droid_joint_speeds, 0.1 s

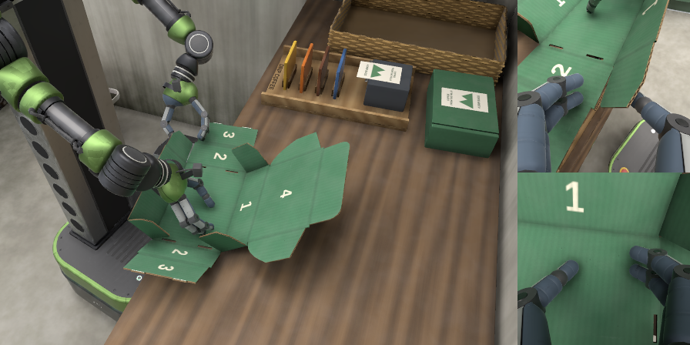R joints 2 -4 76 49 -72 27, 490 -127 844, 56 20 -81, 48 -87 12, 58, tips 0 -38 146, 12 37 146, -12 37 146. L joints -2 -25 83 62 -74 -11, 308 43 850, 60 -57 -56, -76 -63 -16, 46, tips 0 32 145, 12 -31 147, -12 -31 147. Torso joints 813. Base. Camera 933 -601 1687, -36 56 -74, 84 54 0

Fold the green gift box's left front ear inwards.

[0.00, 0.00, 0.00, 0.00, 0.00, 0.00, 0.40, 0.000, 0.000, 0.000, 0.000, 0.000, 0.000, 0.000, 0.000, 0.000, 0.22, 0.13, -0.04, -0.07, -0.30, 0.08, 0.64, 0.000, 0.000, 0.000, 0.000, 0.000, 0.000, 0.000, 0.000, 0.000, 0.000, 0.000, 0.000, 0.00]
